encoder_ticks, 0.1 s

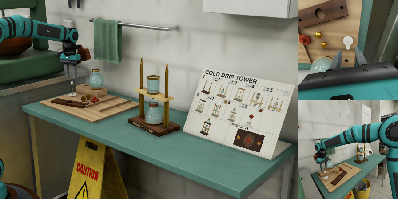R joints -27 6 98 0 76 0, 645 295 909, 0 0 -100, -45 89 0, 40. Camera -262 -1679 1466, 56 77 -31, 81 -59 0
1743,2118,3163,2046,2907,2048,40

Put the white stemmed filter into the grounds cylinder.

1744,2121,3187,2046,2881,2047,40
